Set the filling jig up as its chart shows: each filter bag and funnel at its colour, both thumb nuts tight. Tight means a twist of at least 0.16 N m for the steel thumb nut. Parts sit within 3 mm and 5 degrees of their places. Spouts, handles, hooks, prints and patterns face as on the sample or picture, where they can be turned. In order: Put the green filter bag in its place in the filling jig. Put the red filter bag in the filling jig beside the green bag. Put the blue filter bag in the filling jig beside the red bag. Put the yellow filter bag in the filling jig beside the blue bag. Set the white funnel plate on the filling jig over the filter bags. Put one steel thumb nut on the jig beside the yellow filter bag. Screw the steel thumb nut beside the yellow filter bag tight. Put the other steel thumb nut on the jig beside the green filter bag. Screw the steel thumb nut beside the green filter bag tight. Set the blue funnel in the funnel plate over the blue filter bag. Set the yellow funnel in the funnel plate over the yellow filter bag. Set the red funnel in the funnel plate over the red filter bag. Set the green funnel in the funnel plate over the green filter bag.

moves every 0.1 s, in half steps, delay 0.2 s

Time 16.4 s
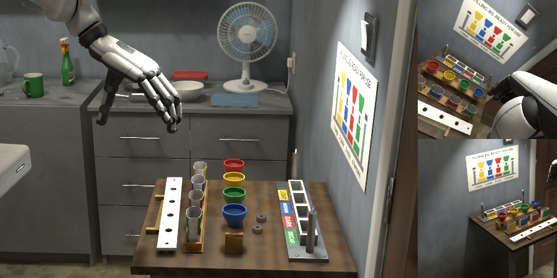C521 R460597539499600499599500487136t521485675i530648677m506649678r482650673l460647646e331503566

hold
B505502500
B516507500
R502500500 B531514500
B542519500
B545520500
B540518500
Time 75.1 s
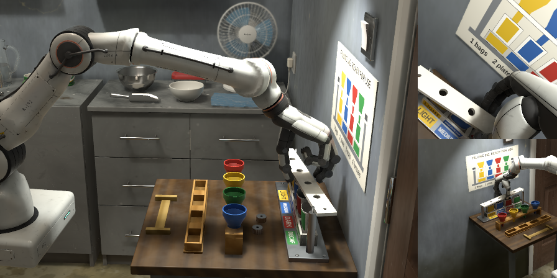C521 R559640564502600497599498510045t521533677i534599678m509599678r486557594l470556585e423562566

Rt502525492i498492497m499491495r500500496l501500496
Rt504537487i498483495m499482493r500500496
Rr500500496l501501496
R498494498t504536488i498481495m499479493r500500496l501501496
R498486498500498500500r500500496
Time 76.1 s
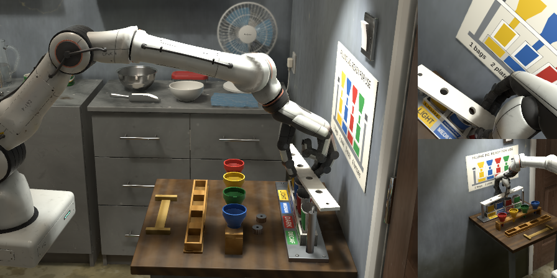C521 R559635563503600497599498512038t521538676i533597677m509597677r486557583l470558575e422562566

hold
R498498500r499502498l500501498
R498496500
hold
Rr500502499
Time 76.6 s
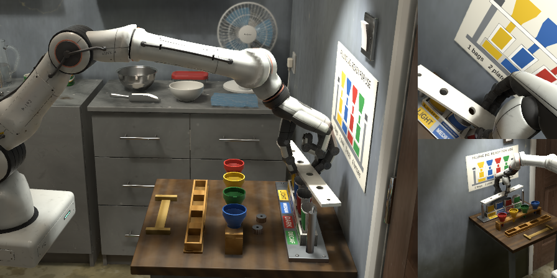C521 R559635563502600497599498512038t521538676i534597677m510597677r486559580l469559572e422562566

R498496500
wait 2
R498498500
hold
R496498500500504498500
R496500498500514498500
R496500498500522498500
R496500498498524500500
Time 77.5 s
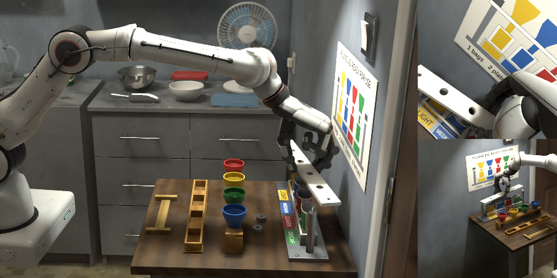C521 R559635564503600497599497510038t521538676i534597677m510597677r486561579l469560572e421561567

R496500500498518500500
R496498500500510500500
hold
hold
hold
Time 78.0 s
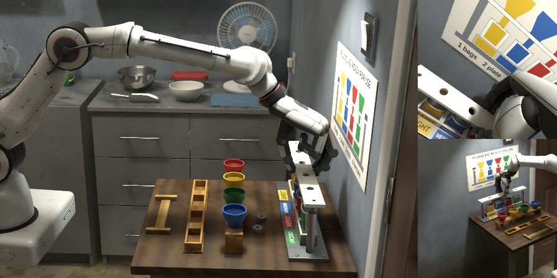C521 R559635563503600496600497494038t521538676i534597677m510597677r486561579l469560572e420560569

R498498500
hold
R498500500
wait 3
R498500498
R498504498
R498506498
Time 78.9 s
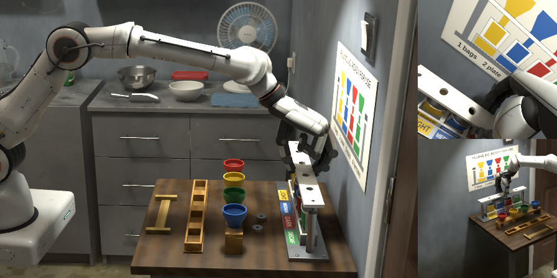C521 R559635564503600496600497494038t521538676i534597677m510597677r486561579l469560572e420560569

R498506500
R498506500
R498506500
hold
hold
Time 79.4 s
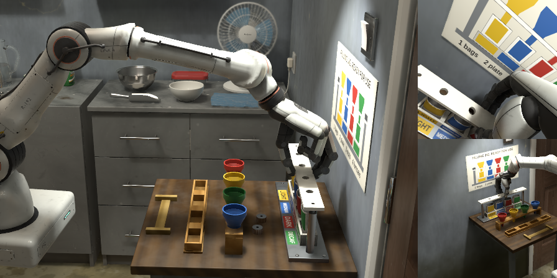C521 R559638564503600496600497494038t521538676i534597677m510597677r486561579l469560572e420561569

hold
hold
hold
R498496498
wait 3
R498504498
R498510498
R498512498
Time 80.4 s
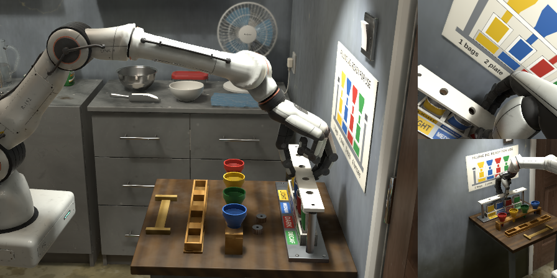C521 R559638563503600496600497494038t521538676i534597677m510597677r486561579l469560572e421561569

R498508500
R498504500
hold
hold
Rt502528492i499487497m499485495
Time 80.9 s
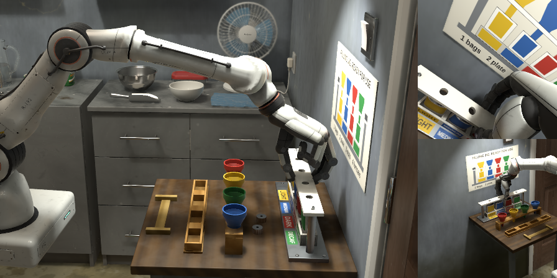C521 R559641563503600496600497494038t521538676i534597677m510597677r486561579l469560572e421561569

Rt500510498i500495499m500495498
Rt500499500i500501500m500501500
Rt500499500m500501500
Rt500499500i499502500m500502500
Rt500499500i500502500m500502500
Rt500494500i500506500m500505500r500499502l500499502
Rt500493500i500506500
Rt500495500i500503500m499502500r500497509l501497507
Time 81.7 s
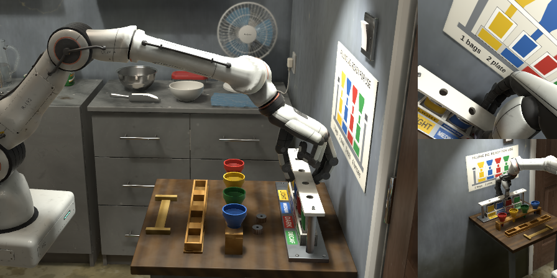C521 R559641563503600496600497494044t521535676i534600677m510601678r486561579l469560572e421561569

Ri500499500r500498506l501498504
R498496498r500496506l501498507
R498484498r500498505l501499506
R496470498500498500500i500500501l501499506
R490456498498488500500l501500503
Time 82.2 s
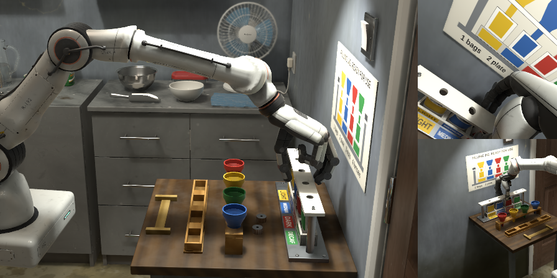C521 R559640563503600496600497494053t521529676i534603677m509604678r486556588l469556580e421561568

R484454498500478500500r500501502
R478468499502464500500r500501502
R474484497500452502500
R470496495500446502500
R468498495502444502500
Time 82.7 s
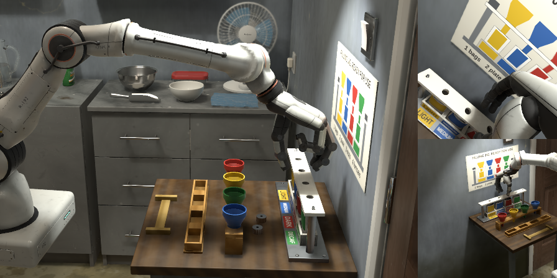C521 R555631563503600496599498516053t521529676i534603678m509604678r486557593l470556584e418559566

R468498495504442502500
R468498495504442504500
R466500495502442504500
R466500497502442504500
R466500497502442504500
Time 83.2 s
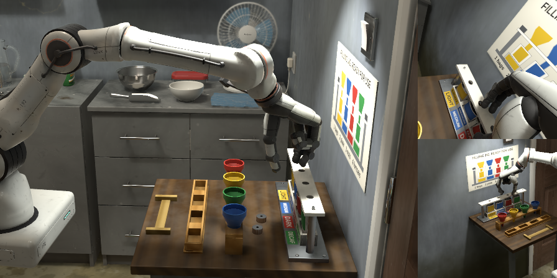C521 R547631562503600498577499564053t521529676i534603678m509604678r486557593l470556584e422563559

R466502495502440506500
R466502495502442506500
R466504495502442506500
R470510497500444506500
R474524499500446506500
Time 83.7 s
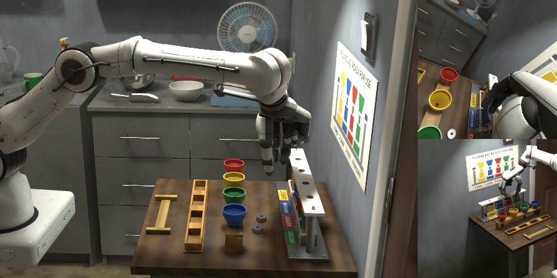C521 R537631561503600500527500596053t521529676i534603678m509604678r486557593l470556584e432574554

R482552501500452506500
R488584500500458504500
R492600502500476504500
R494600500
R496572500
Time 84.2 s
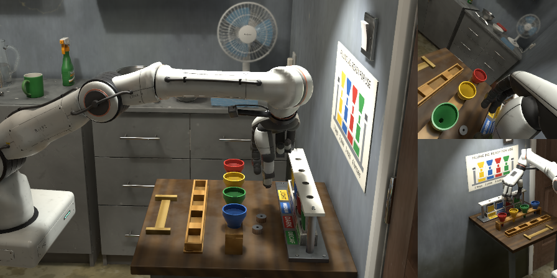C521 R534645561501600500488500599053t521529676i534603678m509604678r486557593l470556584e442589553

R496546500
R496520500500500500500
R498506500
hold
hold
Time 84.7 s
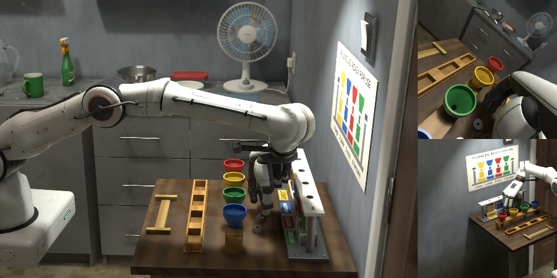C521 R533659561500600500487500599053t521529676i534603678m509604678r486557593l470556584e443590553

R498506500t500504500i500494499m500496500
R498514498t500509500m500495500
R498524498t500509500i500495500
R498530498t500503500i500496500m500495500
R498526500t500502500m500495500
R498518500t501507499i500497499m500496499r500500499l500500499
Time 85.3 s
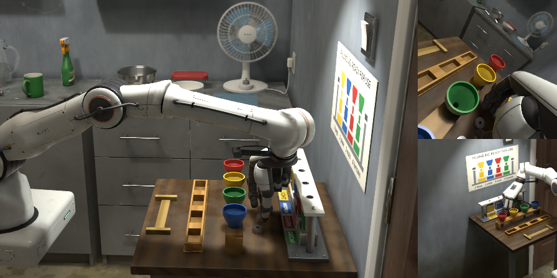C521 R533664561499600500487500599039t521537676i534597678m509598678r486557593l470556584e443591553

R498508500t500500501i500499500m500499500r500500501l500499500
Rt501506499i500497500m500497499r500501500l500500499
Rt501517495i499491498m500491497r500501497l501501497
Rt500499500i500500501m500500501r499500500l500500501
Rt499496502i500501501m500501502r500500501
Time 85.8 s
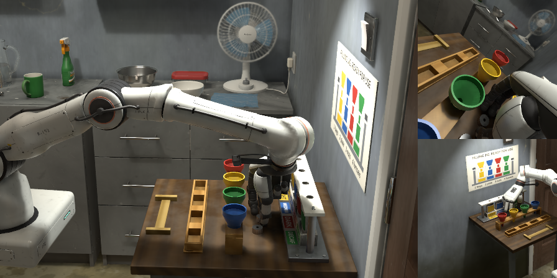C521 R533667561500600500487500599030t522541676i534593677m509593677r486557593l470555584e443591553

Rt500493502i500504501m500503501l500499502
Rt500504500i500498500m500496499r500501498l501501498
Rt501510498i499494499m500493498r500500496l501501496
Rt501512497i499493498m500493498r500500496l501501496
Rt501510497i500494498m500495498r500500496l501501496
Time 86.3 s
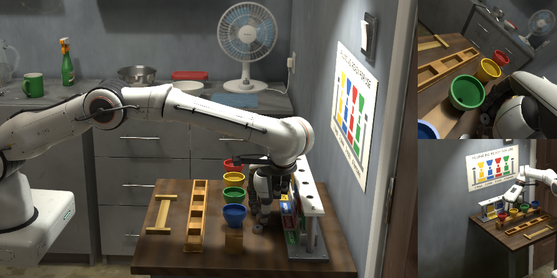C521 R533667561500600500487500599023t522545676i533590678m509590677r486558592l470556583e443591553

R498498500m500495499r500500496l501501497
R498488500r500501496l501501497
R498472500i499495499r500501496l500501497
R498444498t500508498r500501496l500501497
R496420500r499501496l500501497
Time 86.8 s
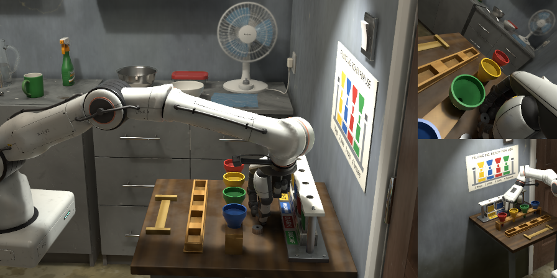C521 R533666561500600500487500599016t522550675i534587677m509586677r486558586l470557577e443590553

R496404500t500509498i499494499m500495498r499501496l500501497
R498400500500502500500
R500398502500514502500t501510497r500502498l500501498
R502400508500528502500
R515426534500538500500
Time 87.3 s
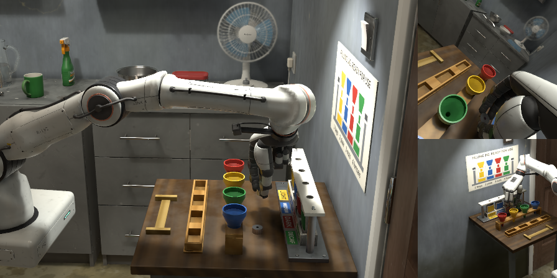C521 R534643561500600500489500599016t522549675i534587678m509586677r486559580l469559573e442589553

R534458563500540500500
R546482583500538500500
R551496587500534498500
R553500590500534496500
R555498592500534496500
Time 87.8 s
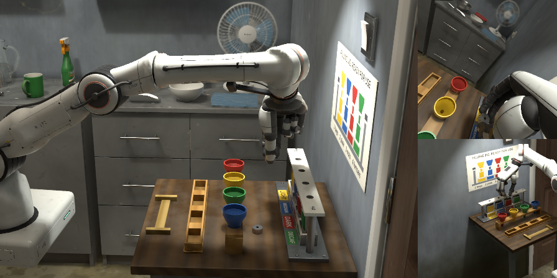C521 R541629574498600500522501597016t522550675i534587678m509586677r486560580l469560572e440583560

R555498590500534494500
R553500586500534494500
R548502581502532494500
R542506571502528496500
R527514543500518496500
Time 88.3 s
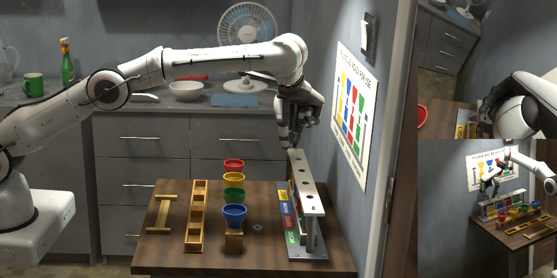C521 R555630598498600499552502585016t522550675i534587678m509586677r486561580l469560572e442585571

R513520518
R502512502
R500504500
hold
Rt502510497i499493498m500494498
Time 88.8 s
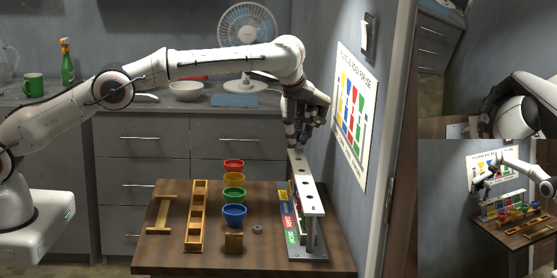C521 R560633606500600499561501580016t522550675i534587678m509586677r486561580l469560572e442585574

hold
hold
R494498494502500500500
R492498492
hold
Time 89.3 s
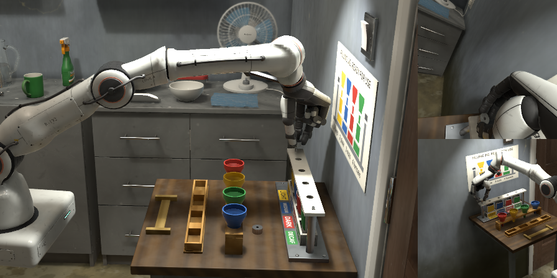C521 R561633606500600499561500580015t522549675i534586678m509586677r486561580l469560572e442584574

hold
hold
R500502498
R500504498
R500506498
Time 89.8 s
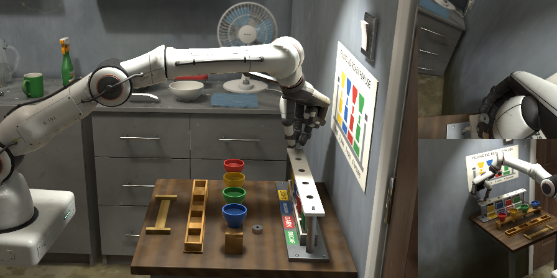C521 R560634605500600500561500580015t522549675i534586678m509586677r486561580l469560572e441584574

R498506498
R496508498
R496506498
R498502498
hold
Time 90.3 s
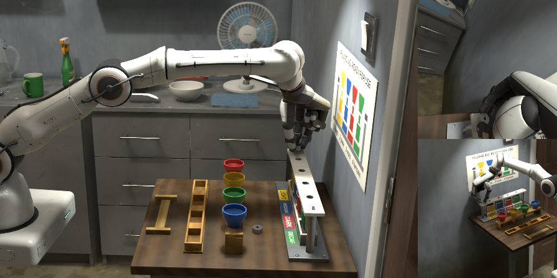C521 R560636605500600500561500580015t522549675i534586678m509585677r486561580l469560572e441583573

hold
R496500498500510500500
R496500500500520500500
R496500500500528500500
R496500500500532500500
R496500500500534498500
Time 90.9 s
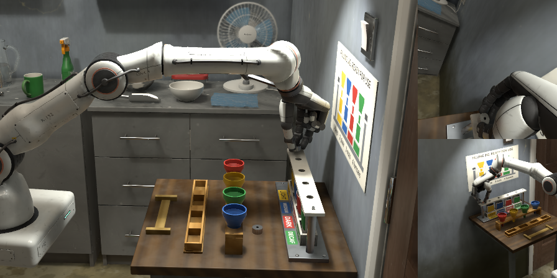C521 R560636605500600500573500569015t522549675i534586678m509585677r486561580l469560572e437577574

R496500500500534498500
R496500500500530500500
R498500500498524500500
R498500500498514498500
hold
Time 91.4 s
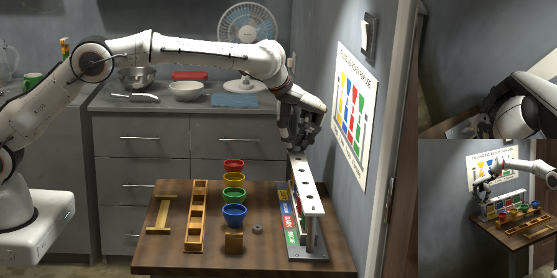C521 R560636606501600500588500547015t522549675i534586677m509585677r486561580l469560572e430569577

hold
Rt501492500i500503500m501503499
Rt503491501i499503500
Rt505490501i499507502
Rt501490501i499507502m501503500
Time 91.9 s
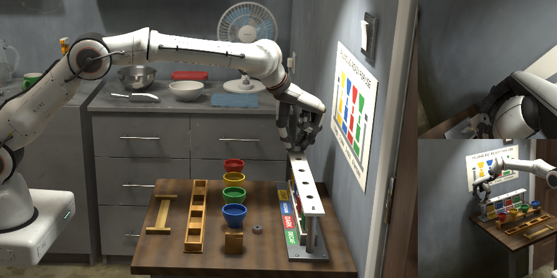C521 R560636606501600500588499547023t523544675i534588677m510587676r486561580l469560572e429568577

Rt498492500i500507501m501503499
Rt496496499i501507501m500503499
Rt497498500i500507501m499504500
Rt498498501i499508501m499506502
Ri498508501m499507502
